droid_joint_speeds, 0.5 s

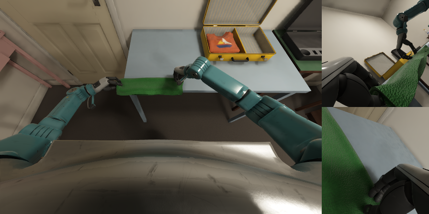R joints 48 27 -58 92 30 -63 31, 537 -100 20, -3 -1 -100, 92 39 -3, 16, tips 15 31 124, 21 62 125, 4 63 125. L joints 25 34 -21 54 -41 65 66, 514 255 14, 40 -65 -64, -34 55 -77, 3, tips 15 -36 125, 22 -54 127, 3 -53 126. Torso joints 302. Base. Head 1 66. Camera 129 0 554, 41 0 -91, 1 -100 0

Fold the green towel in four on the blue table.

[0.00, 0.00, 0.00, 0.00, 0.00, 0.00, 0.00, 0.82, 0.000, 0.000, 0.000, 0.000, 0.000, 0.000, 0.000, 0.000, 0.000, -0.10, 0.11, 0.01, 0.35, 0.01, -0.18, 0.17, 1.00, 0.000, 0.000, 0.000, 0.000, 0.000, 0.000, 0.000, 0.000, 0.000, 0.000, 0.000, 0.000, 0.000, 0.00, 0.00]
